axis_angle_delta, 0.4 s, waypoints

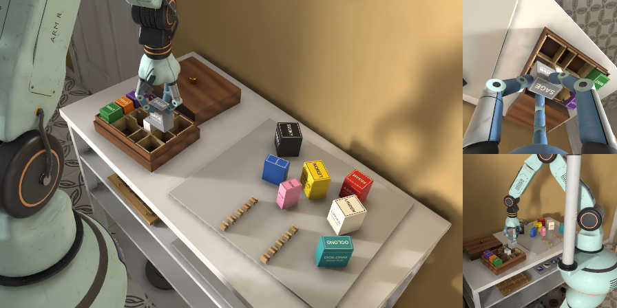R 401 213 152, 1 0 -100, -11 99 0, 32, tips 0 -21 145, 22 12 146, -22 12 146. Base. Camera -69 -485 824, 51 49 -71, 73 -68 5

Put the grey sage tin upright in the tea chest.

position: 0.0 -0.3 -0.8; rotation: 0.98 0.11 0.17 1.8; gripper: 1.7; thumb: 0.0 0.8 -0.3; index: -1.8 -0.6 -0.8; middle: 1.7 -0.5 -0.8
